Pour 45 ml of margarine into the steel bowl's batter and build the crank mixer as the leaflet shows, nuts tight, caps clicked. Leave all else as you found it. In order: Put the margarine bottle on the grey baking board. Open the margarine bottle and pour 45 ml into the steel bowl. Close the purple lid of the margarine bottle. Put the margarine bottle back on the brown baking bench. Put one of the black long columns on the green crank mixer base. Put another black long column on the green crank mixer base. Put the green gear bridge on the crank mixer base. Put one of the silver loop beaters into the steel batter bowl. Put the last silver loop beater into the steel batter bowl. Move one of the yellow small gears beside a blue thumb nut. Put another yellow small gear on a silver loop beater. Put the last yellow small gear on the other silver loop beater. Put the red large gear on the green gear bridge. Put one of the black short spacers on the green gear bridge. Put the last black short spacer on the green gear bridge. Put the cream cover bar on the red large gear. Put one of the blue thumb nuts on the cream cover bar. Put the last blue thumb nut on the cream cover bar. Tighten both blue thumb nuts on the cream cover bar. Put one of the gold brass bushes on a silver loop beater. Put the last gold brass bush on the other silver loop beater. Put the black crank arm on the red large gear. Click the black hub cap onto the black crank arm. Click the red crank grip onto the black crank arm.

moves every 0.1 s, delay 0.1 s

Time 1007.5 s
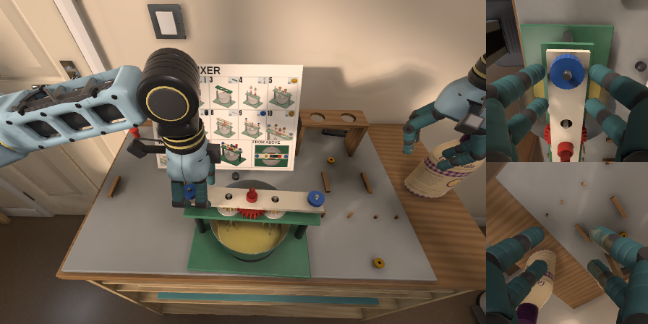C550 R581573320500600500424500565040t518472631i519528631m481528631r481472631e619542258 L476590309500600500506500600038t518527631i519473631m481474631r481527631e402550294 E500550

L499497498
L502485499
L508474499500498500500e508478504
L525473498500493500500e525471511
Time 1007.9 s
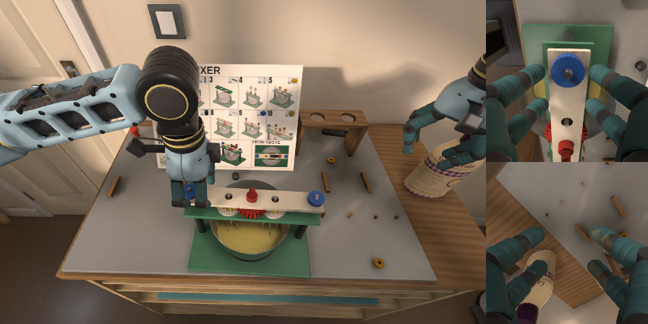C550 R581573320500600500424500565040t518472631i519528631m481528631r481472631e619542258 L477586309500600500505500600038t518527631i519473631m481474631r481527631e404547295 E500550

L544479498500487500500e539472516
L556486498500483500500e553482519
L559491498500480500500e555487516
L556495497501478499500
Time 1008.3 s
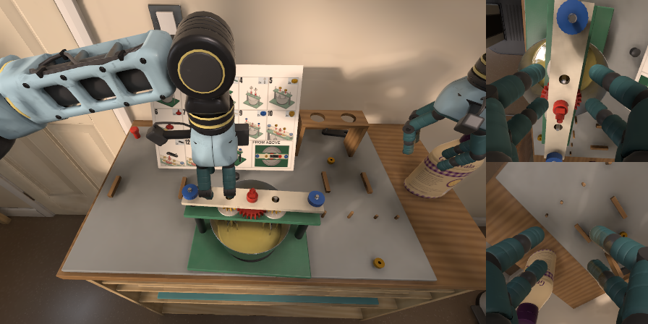C550 R581573320500600500424500565040t518472631i519528631m481528631r481472631e620542258 L495580309499600500487500599038t518527631i519473631m481474631r481527631e420539301 E500550

L552498497501478499500
L551500497501478499500
L552502498500478499500
L555505498501479499500
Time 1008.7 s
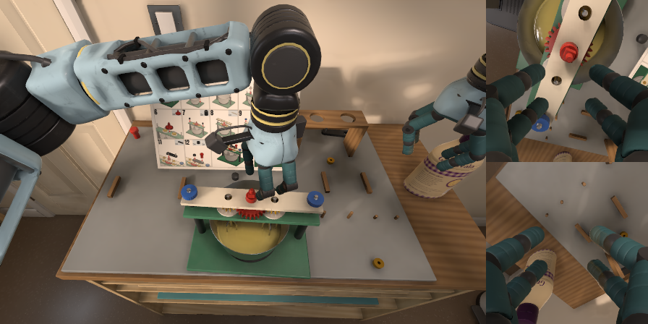C550 R581574320500600500424500565040t518472631i519528631m481528631r481472631e619542258 L511579308499600500463500593038t518527631i519473631m481474631r481527631e438537302 E500550

L556507498501481499500e555499493
L549508498501485499500e548499491
L538507498501488499500e538498490
L522504498e522499493
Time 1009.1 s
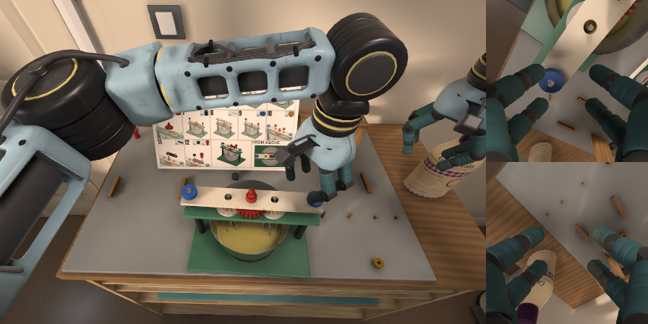C550 R581574320500600500424500565040t518472631i519528631m481528631r481472631e619542258 L532582308498600500443499582038t518527631i519473631m481474631r481527631e456536299 E500550

Le510502497
hold
hold
hold
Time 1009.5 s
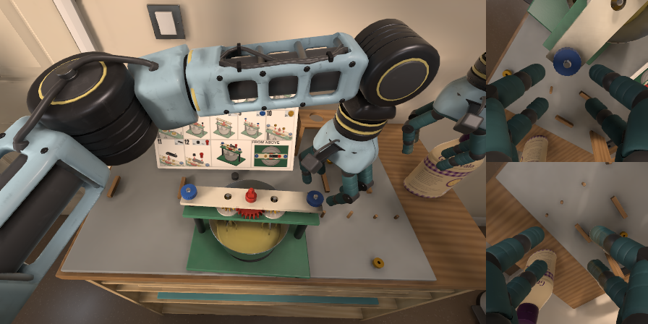C550 R580573320500600500424500565040t518472631i519528631m481528631r481472631e619542258 L534582308499600500440499580038t518527631i519473631m481474631r481527631e458536299 E500550

hold
hold
hold
hold
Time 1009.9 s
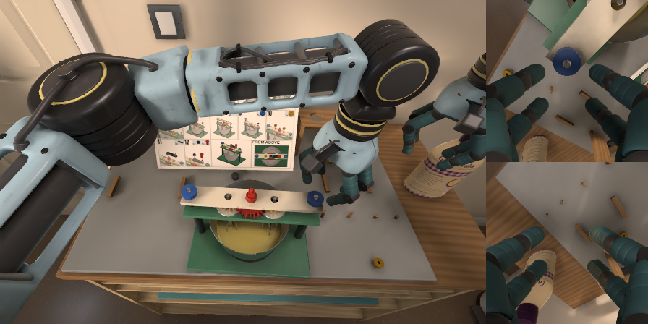C550 R581573320500600500424500565040t518472631i519528631m481528631r481472631e619542258 L534582308500600500440499580038t518527631i519473631m481474631r481527631e458536299 E500550

hold
hold
hold
hold
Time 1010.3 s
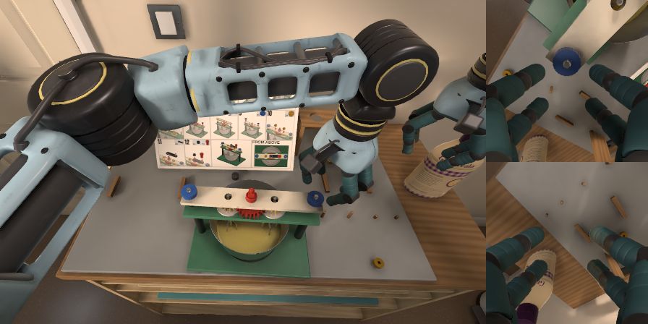C550 R581573320500600500424500565040t518472631i519528631m481528631r481472631e619542258 L534582308500600500440499580038t518527631i519473631m481474631r481527631e458536299 E500550

hold
hold
hold
hold
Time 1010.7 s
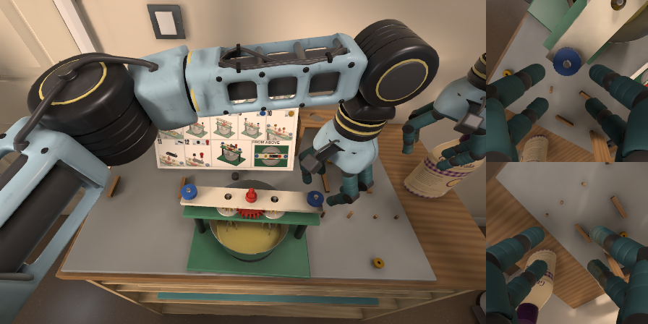C550 R581573320500600500424500565040t518472631i519528631m481528631r481472631e619542258 L534582308500600500440499580038t518527631i519473631m481474631r481527631e458536299 E500550

hold
hold
hold
hold
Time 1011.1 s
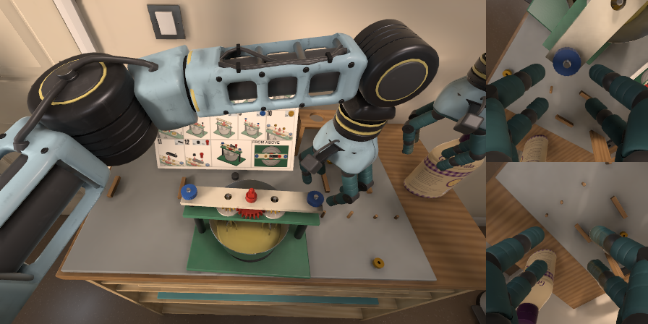C550 R581573320500600500424500565040t518472631i519528631m481528631r481472631e619542258 L534582308500600500440499580038t518527631i519473631m481474631r481527631e458536299 E500550

hold
hold
hold
hold
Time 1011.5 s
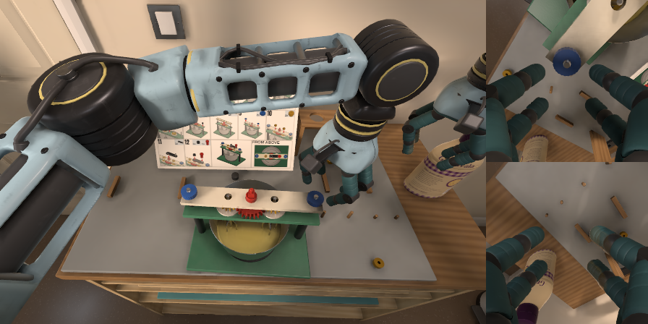C550 R581573320500600500424500565040t518472631i519528631m481528631r481472631e619542258 L534582308500600500440499580038t518527631i519473631m481474631r481527631e458536299 E500550

hold
hold
hold
hold
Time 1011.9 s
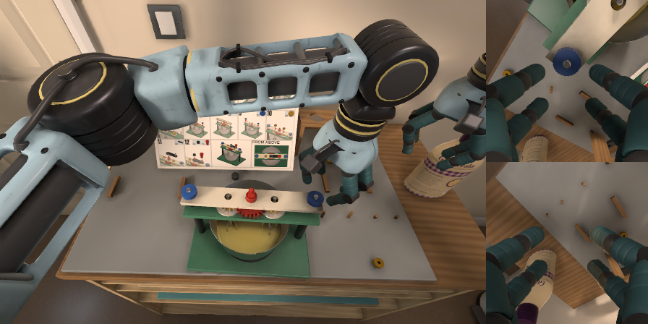C550 R581573320500600500424500565040t518472631i519528631m481528631r481472631e619542258 L534582308500600500440499580038t518527631i519473631m481474631r481527631e458536299 E500550

hold
hold
hold
hold
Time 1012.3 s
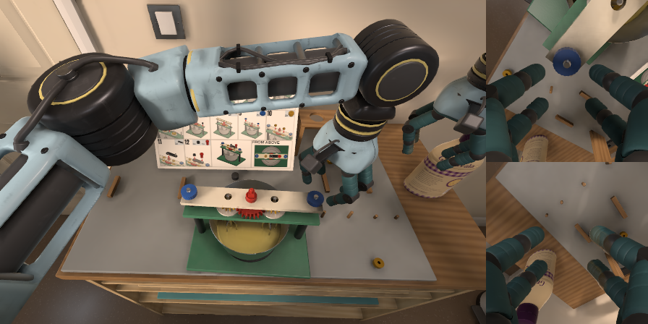C550 R581573320500600500424500565040t518472631i519528631m481528631r481472631e619542258 L534582308500600500440499580038t518527631i519473631m481474631r481527631e458536299 E500550

hold
hold
hold
L500508499500500499500
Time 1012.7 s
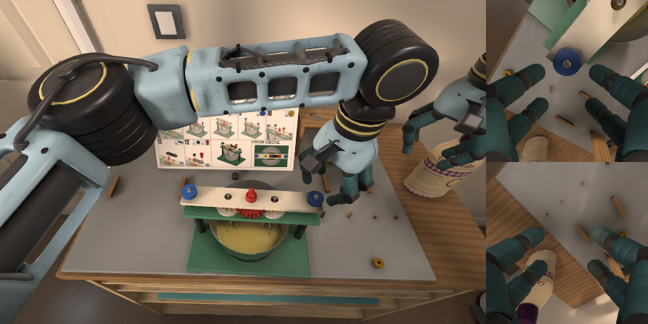C550 R581573320500600500424500565040t518472631i519528631m481528631r481472631e619542258 L534582308500600500440499580038t518527631i519473631m481474631r481527631e458536299 E500550

L500516500
L500520500
L499518500
L499512499
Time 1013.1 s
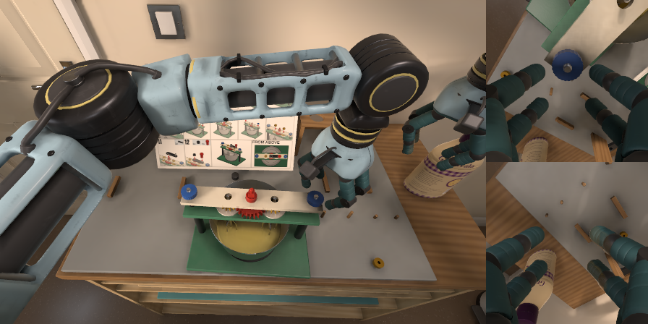C550 R581573320500600500424500565040t518472631i519528631m481528631r481472631e619542258 L534588308500600500440500580038t518527631i519473631m481474631r481527631e458539299 E500550

hold
hold
hold
hold
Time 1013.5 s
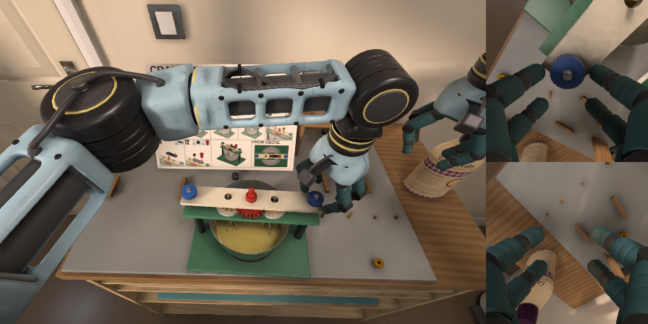C550 R581573320500600500424500565040t518472631i519528631m481528631r481472631e619542258 L534590308500600500440500580038t518527631i519473631m481474631r481527631e458540299 E500550

hold
hold
hold
hold
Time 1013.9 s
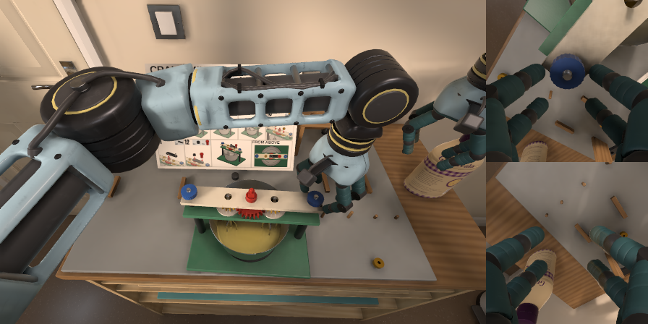C550 R581573320500600500424500565040t518472631i519528631m481528631r481472631e619542258 L534590308500600500440500580038t518527631i519473631m481474631r481527631e458540300 E500550

hold
hold
hold
hold
